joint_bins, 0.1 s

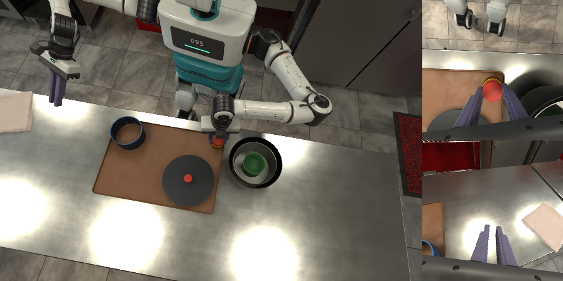R joints 137 74 -115 119 -105 80 59, 514 -388 1148, 64 -18 -75, -26 -96 0, 14. L joints 95 46 -83 115 -82 99 -90, 401 180 1015, 0 0 -100, -35 94 0, 44. Torso joints 377. Camera 744 246 1883, -36 -10 -93, -34 94 3

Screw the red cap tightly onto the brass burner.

128 128 128 128 128 128 128 29 126 129 131 129 126 128 87 66 128
